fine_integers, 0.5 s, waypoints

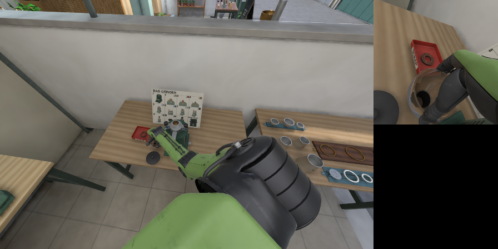R 604 -159 106, 0 0 -100, 100 -1 0, 96, tips 15 -9 124, 21 103 125, 3 101 125, -13 97 121. Base. Head -40 53. Camera 106 -48 893, 46 -39 -80, -64 -77 0
60423,-15889,10636,22332,22073,53,9571,1516,-851,12407,2127,10341,12503,347,10098,12506,-1256,9711,12142,0,0,0,-6992,9294

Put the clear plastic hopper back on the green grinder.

60061,-16635,17650,22539,21869,-7,8143,1417,1050,12807,2017,9141,12774,447,9299,12606,-1239,9535,12159,0,0,-2,-6962,9295
